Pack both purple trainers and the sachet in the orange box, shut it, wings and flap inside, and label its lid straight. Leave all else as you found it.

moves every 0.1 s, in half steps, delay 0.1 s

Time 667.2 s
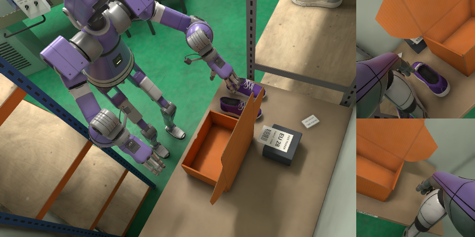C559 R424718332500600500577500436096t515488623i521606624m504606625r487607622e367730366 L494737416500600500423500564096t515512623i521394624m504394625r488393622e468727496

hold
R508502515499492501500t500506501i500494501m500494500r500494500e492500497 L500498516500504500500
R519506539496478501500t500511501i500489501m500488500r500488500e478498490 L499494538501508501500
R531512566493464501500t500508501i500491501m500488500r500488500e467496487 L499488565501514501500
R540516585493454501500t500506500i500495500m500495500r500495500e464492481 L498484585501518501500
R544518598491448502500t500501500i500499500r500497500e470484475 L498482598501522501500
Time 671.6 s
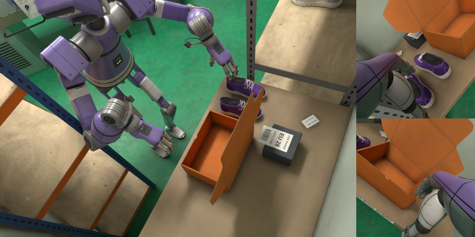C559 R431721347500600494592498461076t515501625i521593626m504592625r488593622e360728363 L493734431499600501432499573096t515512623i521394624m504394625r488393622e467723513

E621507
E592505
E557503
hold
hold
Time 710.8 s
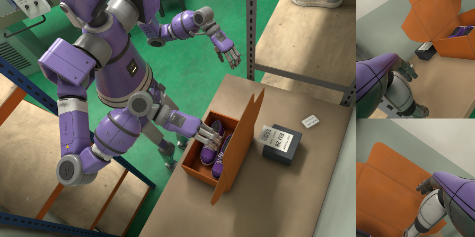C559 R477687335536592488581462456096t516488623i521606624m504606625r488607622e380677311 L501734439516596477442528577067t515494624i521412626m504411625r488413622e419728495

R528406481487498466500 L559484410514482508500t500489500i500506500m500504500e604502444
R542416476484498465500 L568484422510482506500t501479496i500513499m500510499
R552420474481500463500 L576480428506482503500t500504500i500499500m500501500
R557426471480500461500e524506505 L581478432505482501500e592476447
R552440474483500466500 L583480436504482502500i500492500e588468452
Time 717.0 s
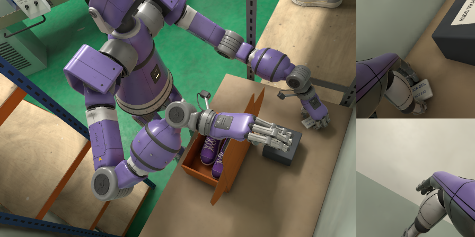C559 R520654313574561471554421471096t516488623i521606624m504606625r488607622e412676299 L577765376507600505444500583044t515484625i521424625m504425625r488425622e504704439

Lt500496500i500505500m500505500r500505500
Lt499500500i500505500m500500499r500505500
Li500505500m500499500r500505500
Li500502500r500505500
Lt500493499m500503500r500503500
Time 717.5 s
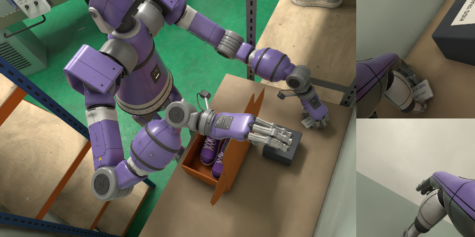C559 R520654313574561471554421471096t516488623i521606624m504606625r488607622e412676299 L577765376507600505444500583038t515483625i521430626m504428625r488432622e504704439

Lt501487498i500502499m500504499r500501500
L498500501t501485498i500506499m500505499r500501500
L500492500t500488498i500507498r500503499
L500478500500498500500t500488498i500509498m500505499
L497456495496486498500r500504499
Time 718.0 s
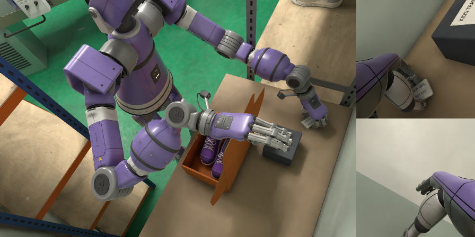C559 R520654313574561471554421471096t516488623i521606624m504606625r488607622e412676299 L577764376507600505444500583034t516479624i521431626m504430625r487434622e504705439

L490442494494472497500r500503499
L485428495491462496500
L486418499491458496500
L489414504491464496500
L491410508494472497500
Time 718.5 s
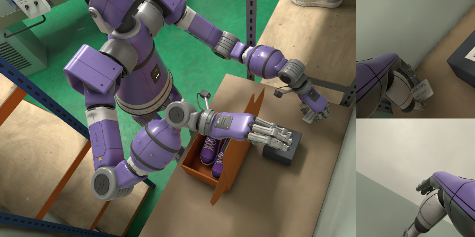C559 R520654313574561471554421471096t516488623i521606624m504606625r488607622e412676299 L575748375509600501425506566032t516479625i521432625m504432625r487435621e500710443

L491410512496478498500
L491414512496480498500
L493424511496482498500t499488497e513488502
L492442507497486499500e514486501
L498466504
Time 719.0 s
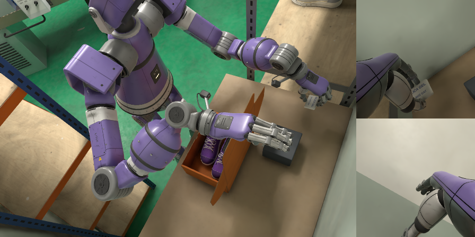C559 R520654313574561471554421471096t516488623i521606624m504606625r488607622e412676299 L572725378513599498413512548032t516479624i521432625m504432625r487435621e501709444

L498490501
hold
L500498500500500500500
B499500500
Lt498489498i500506499 B490499500
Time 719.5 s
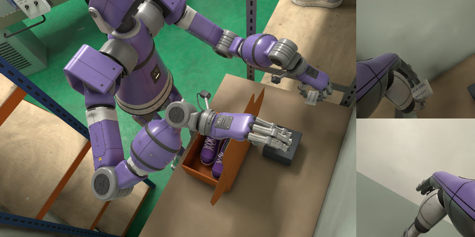C559 R520654313574561471554421471096t516488623i521606624m504606625r488607622e412676299 L572721379513599498412512545032t515479624i521432625m504432625r487435621e502708444

B476499501
B460498502
B450497502
L493496504 B448497502
B455498502
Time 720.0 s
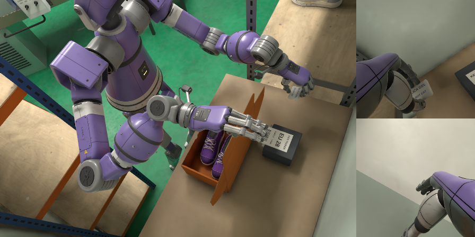C559 R505654321574561471554421471096t516488623i521606624m504606625r488607622e399676305 L556721387513599498411512545032t515479624i521433625m504432625r487435621e488708450

B468498502
B485499501
hold
hold
hold
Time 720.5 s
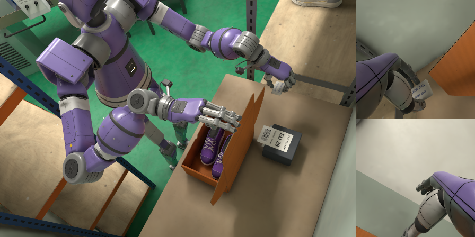C559 R495654326574561472554421471096t516488623i521606624m504606625r488607622e386676311 L546721392513599498411513544032t515479624i521433625m504432625r487435621e475708457

hold
hold
hold
hold
R502508499 L480504514499502498500
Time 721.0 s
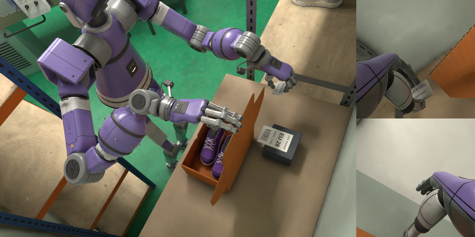C559 R495654326574561472554421471096t516488623i521606624m504606625r488607622e387676311 L546721392513599498411512544032t515479624i521433625m504432625r487435621e476708457

R500512500 L455506530496504498500
R498518501 L431510548494506494500
R498522501 L421510556494508494500
R500528500 L412514552494510494500
R499526498 L407514539494514494500
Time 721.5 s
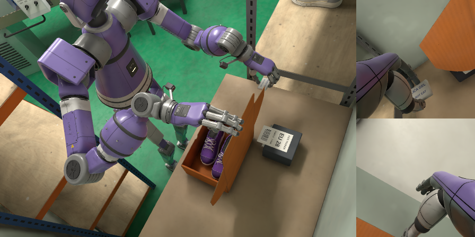C559 R495659326574561472554421471096t516488623i521606624m504606625r488607622e386678311 L531723402517598493414518548032t515479624i521433625m504432625r487435621e467717469

R499526498 L406514509495518496500
R500526500 L410512480498522497500
R501528497 L422512448502524499500
R501526497 L433512427504526500500
R501526497 L444508417504524500500
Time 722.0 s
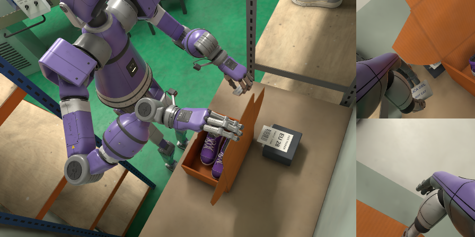C559 R495666326574561472554421471096t516488623i521606624m504606625r488607622e383681312 L508726398519597487426523563032t515479624i521433625m504432625r487435621e455724479

R502526499 L448508412504524500500
R500526500 L450506409504524500500e513494442
R500524500 L453506409504522500500e530484451
R500526500 L452506408504524500500e541474454
R502526499 L451508410504524500500e550464458
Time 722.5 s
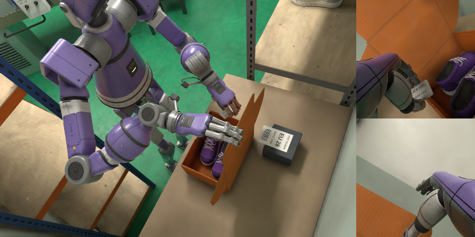C559 R495672326574561472554421471096t516488623i521606624m504606625r488607622e382684313 L494728374517598488441520579032t515479624i521433625m504432625r487435621e458723465

R499526498 L458516423506520503500e543466457
R500526500 L467526434509518504500e522476453
R500524500 L481538455510512506500
R502514499 L493542476511506507500
R500510500 L501546490514502508500t500489498i499506498r501502500
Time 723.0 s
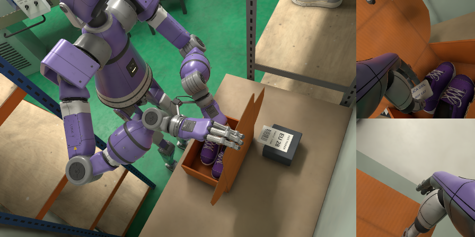C559 R495679325574561472554421471096t516488623i521606624m504606625r488607622e380687315 L486735358513599494454511588032t515479624i521433625m504432625r487435621e465716453

L504542495513500506500
L503536498510500506500
L502526499507500505500
L502514499
hold
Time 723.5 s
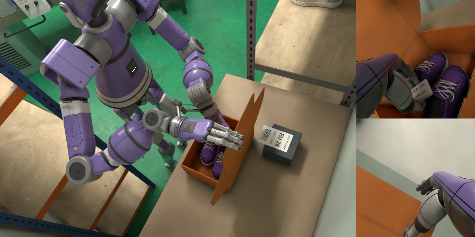C559 R495680325574561472554421471096t516488623i521606624m504606625r488607622e379688315 L486744357508600504454500589032t515479624i520433625m504432625r488435622e464715449

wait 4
R502498499
hold
hold
hold
Lt500494499i500503499m500502499
Lt501500500i500501500m500501500r500499500
Lt500501500i500499500m500499500
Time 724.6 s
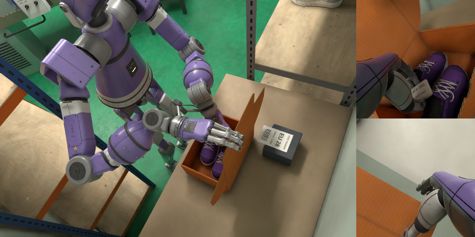C559 R496679325574561472554421471096t516488623i521606624m504606625r488607622e380688315 L486744357508600504454500589032t515479624i520432625m504431625r488435622e464715449

Lt500501500i500498500m500498500r500498500
Lt500501500i500498500m500497500r500497500
Lt500502500i500497500m500497500r500496500
Lt500505500i500493500m500493500r500490500
Lt500503500r500490500
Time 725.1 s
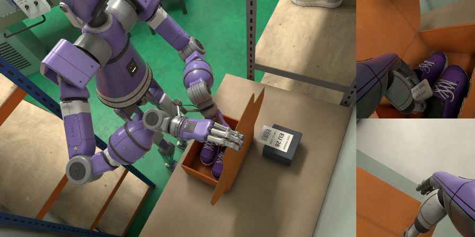C559 R496679325574561472554421471096t516488623i521606624m504606625r488607622e380688315 L486744357508600504454500589038t515482624i520429625m504428625r488432622e464715449

Lt500501500m500496500
Lt500499500i501498500
R503506498 L500494500
R509516495501500497500e501506502 L500482500t500499500
R510528494498500492500e498516508 L504466507497496499500
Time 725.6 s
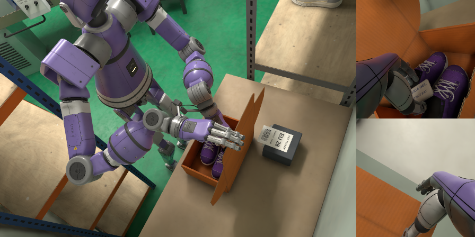C559 R496680325574561472554421471096t516488623i521606624m504606625r488607622e380688315 L486744357508600504454500589047t515484624i521423625m504423625r488422622e464715449

R508536493494500490500 L507452521494488497500
R495536503492500486500 L516444539487478494500
R477530513490500483500 L521446557480468493500e506510552
R463524521489500481500 L527444568477462492500e506510559
R458524524488500479500 L532444572475460493500e498512557
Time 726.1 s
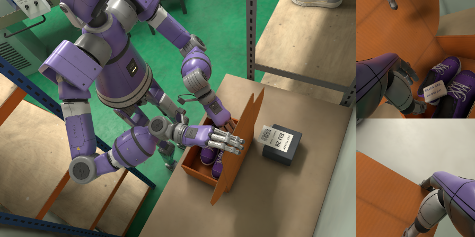C559 R496687325580551469545414476096t516488623i521607624m504606625r488607622e376695319 L490732364511599496441510580046t515484624i521423625m504423625r488422622e466716455

R463532521489502476500i500497501 L539438568475462496500e495510549
R472546516488502475500i500495502 L543432563473468497500
R484558509486500476500i500491504 L547428554474474499500
R497568502486500476500i499487505 L552426547475478500500
R507560496487500477500i500489504 L558426541476482502500
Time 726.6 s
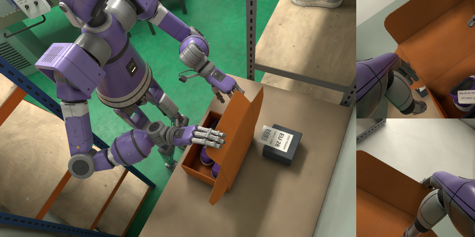C559 R487694330589528464525404486096t515488623i521611622m504606625r488607622e366706328 L500714381519595476421529553046t515484624i521423625m504423625r488422622e466718467

R515556494490500483500 L567426538473484506500
R520546491494500490500 L577444523475488512500
R520536491496500493500i500497501 L593468502476494518500
R514522492i500499500 L591490485480500521500
R507510496 L577500482483502519500
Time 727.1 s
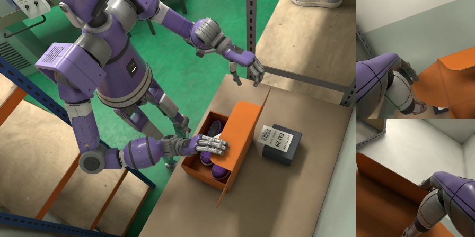C559 R490707328592512462511401494096t515488623i521602625m504606625r488607622e371713334 L518698387514589457412531536046t515484624i521423625m504423625r488422622e471714469

Ri500501500 L552504486489502513500
Ri500502500 L524504493495502507500
hold
Ri500501500
hold
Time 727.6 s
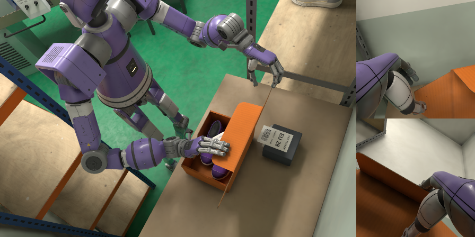C559 R491708328592512462511401494096t515488623i521604625m504606625r488607622e372713334 L530698384503586450410524535046t515484624i521423625m504423625r488422622e475711466

hold
hold
Ri499500500 L501502497
hold
hold
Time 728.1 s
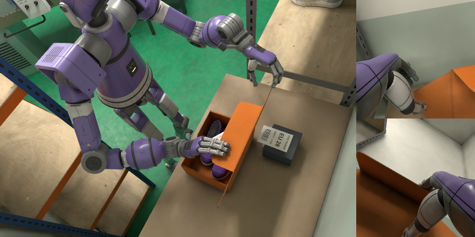C559 R491708328592512462511401494096t515488623i521606624m504606625r488607622e372713334 L530699384504586450410524535046t515484624i521423625m504423625r488422622e474711466

Ri500499500
hold
R498500501t500507501m500497500r500497500
R489486504503500505500t500513501m500492500r500491500
R477470508506500510500t500515501m500488500r500488500
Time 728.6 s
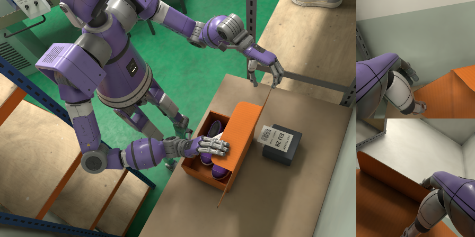C559 R491708328592513462511401494096t516491624i521606624m504605625r488605622e372713334 L530699383504586450410524535046t515484624i521423625m504423625r488422622e474711466

R464446502512500521500t499513500m500488500r500488500e450470473
R454434487518500531500t499513500m500488500r500488500e442444455
R447444463518500536500t500513500m500503500r500488500e438414439 L500500500
R445462439519498538500t500503500i500496501m501500500r500498500e438384432
R450480420524498539500t500506500i500489502m500497500r500501500e445364435
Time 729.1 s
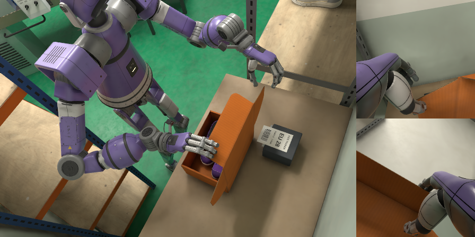C559 R479695324585539465535408482071t515513624i521606624m504593625r488586622e359701325 L530699383504586450410524535046t515484624i521423625m504423625r488422622e474711466

R461488416531498538500t500503500i500493501m500497500r500498500e456358447
R481496421537496537500i500491501m500494500r500490500
R497502430540496535500t500502500i500490500m500491500r500488500
R509506442538496531500t500502500i500488500m500488500r500495500
R514506451535496526500i500489500m500488500r500495500
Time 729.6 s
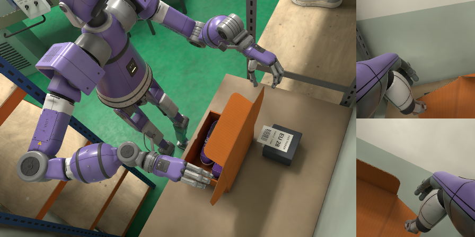C559 R473695305568572486563434459056t515516624i521590626m504584625r488578622e350670313 L530699383504587450410524535046t515484624i521423625m504423625r488422622e474711466

R517506453537496525500t500502500i500489500m500495500
R517508458536496523500t500502500i500489500m500496500
R518508460533496522500t500503500i500499500m500499500r500499500
R517508461532496521500t500501500i500498500m500498500
R514508469529494518500t500501500i500498500
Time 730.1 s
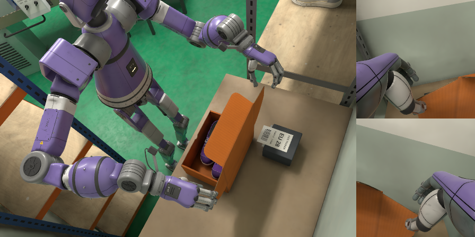C559 R476697294550585514576464445042t515519624i521578626m504575625r488575622e358666310 L530699383504587450410524535046t515484624i521423625m504423625r488422622e474711466

R509504483518496511500t500505499i500493499m500498499
Rt500500499i500499500m500499500
R500500500t500499500i500499500m500501500
Rm500501500
Rt500501501i500498500m500498500r500498500 Lt500498500i500502500m500502500r499502500
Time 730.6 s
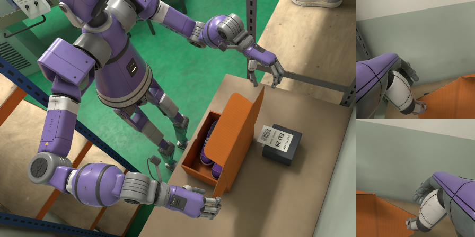C559 R478698291544586524579475444039t515520624i521574625m504574625r488575622e364667309 L530699383504586450410524535046t515484624i521423625m504423625r488422622e474711466

R505506502t500504500i500495500m500495500r500495500 L498508497t500492500i500507500m500508500r499508500
R509514504t500505500r500495500 L494516494t500499500i500502500m500501500r500506500
R511524507t500505500i500495500m500495500r500495500 L492524491t500494500i500502500m500501500r500505500
R510532510t500504500i500496500 L491528489t500498500i500502500m500503500r500503500
R510534513m500499500r500498500 L492534486t500496500i500504500r500504500
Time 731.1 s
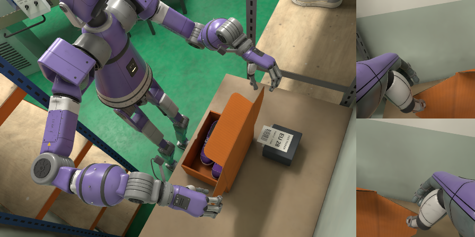C559 R480702292544586524579475444029t515525624i520569625m504569625r488569622e365669309 L529702382504586450410524535038t515479624i521426625m504426625r487429622e473712466

R509534516t500501500m500499500 L492534486t500496500i500504500m500505500
R507528512t500502500i500498500 L493528488t500496500i500504500m500504500
R506524510t500501500i501500500 L494524490t500498500i499500500m500501500
R503514505 L497514495t500494499i500503500m500502500
Lt500500499i500499500m500501500
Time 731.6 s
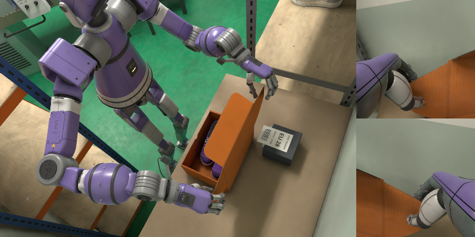C559 R482709295544586524579475444024t515527624i521566625m504567625r488568622e367672309 L527710379504587450410524535027t515474624i521431625m504432625r487432622e469715465

Lt500496499i500502499m500502499
Lt500502501i500501500m501500500
Lt500501501m501500500
Lm500499501
hold
L500498500
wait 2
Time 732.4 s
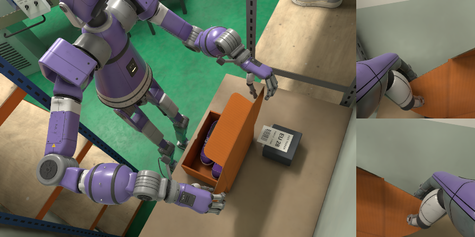C559 R482710295544586524579475444024t515527624i521566625m504567625r488568622e367672310 L527710379504587450410524535025t515473624i521433625m504433626r487432622e469715465

hold
Rt500505500i500495500m500495500r500495500 Lt500495500i500504500m500506499r500505500
hold
Ri500495500m500495500r500495500 Lt500495500i500504500m500506500r500505500
Rt500504500i500494500m500495500r500495500 Lt500495500i500504500m500505500r500506500
Rt500504500i500495500m500495500r500495500 Lt500495500i500504500m500505500r500505500
Rt500504500i500494500m500495500r500495500 Lt500495500i500504500m500505500r500506500
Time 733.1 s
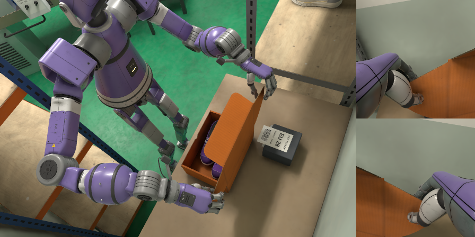C559 R482710295544586524579475444013t515532624i521561626m504561625r488562622e367672310 L527710379504587450410524535014t515468625i521438625m504440625r487438622e469715465

Rt500504500i500494500m500495500r500495500 Lt500495500i500505500m500505500r500506500
Rt500504500i500494500m500495500r500495500 Lt500495500i500505500m500505500r500506500
Rt500505500i499495500m500495500r500495500 Lt500495500i500505500m500505500r500505500
Rt499505500m500495500r500495500 Lt500499500i500505500m500504500r500501499
Rt500503499i499496499m500500499r500493500 Li500505500m500500499
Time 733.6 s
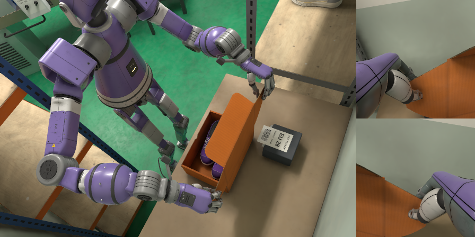C559 R482710295545586524579475444001t515538625i521553626m504554625r488554622e367672310 L527710379504586450410524535001t515462625i521445625m504447626r487446622e469715465

Rt501509497i500493497m500500499 Lt500492498i500502499m500502499r500502499
Rt501514494i499491496m500499498r500497499 Lt501486495i500503497m500503498r500501500
Rt501516494m500498499r501496498 Lt501482494i499505497m500504498r501502499
R498500501503504501500t501516494i499491497m500497499 L498500501498496501500i499507497m501505498r501503499
R493500504509512500500 L493500504495488507500i499508497
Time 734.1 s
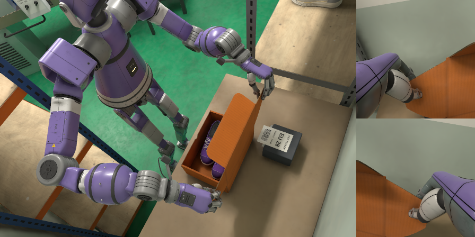C559 R482710295544586524579475444000t516539624i520552626m504552624r487550622e367672310 L527710379504587450410524536000t515459624i521446625m504447626r487447622e469715465

R488500507516522500500t501514495i500489496r500497499 L488500507492478514500t501486495r500502499e484514493
R483500510522528499500e481492499 L482500508488470519500m500506497r500503499e478516490
R480500514526534497500 L477502508483466519500e479514496
R480500518526536497500i499491497r501496498 L474502508483466519500e478514498
R481502523527536494500 L471502505482464517500e482512501
